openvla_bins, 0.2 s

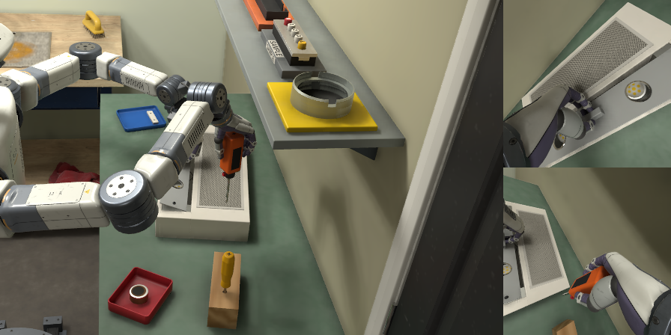R -55 -40 1569, -11 81 57, 72 -33 61, 35, tips 19 22 124, 21 74 126, 3 72 125, -12 70 122, -28 68 109. L -215 -32 1886, -43 75 51, -90 -33 -28, 10, tips 15 -34 124, 23 -59 125, 6 -59 125, -10 -43 56, -22 -41 51. Base. Camera 1179, 10 -81 -57

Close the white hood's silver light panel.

128 128 128 128 128 128 54 128 128 128 128 128 128 128 128 128 128 128 128 128 128 128 127 128 129 129 134 120 0 128 128 128 128 128 128 128 128 128 128 128 128 128 128 128 128 128 128
